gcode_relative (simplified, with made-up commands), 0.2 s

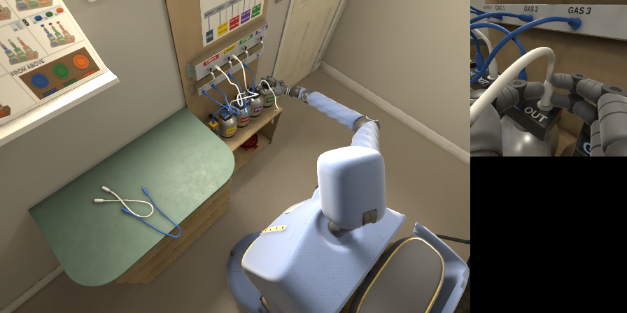R 875 -677 800, 83 56 -5, 56 -82 8, 6, tips 0 -16 159, 15 12 160, -15 13 161. Base. Camera 146 279 1950, 33 -35 -88, -67 -74 5

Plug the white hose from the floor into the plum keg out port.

G91 G1 X0.6 Y0.1 Z5.4 A0.0 B0.0 C0.0 S0.0
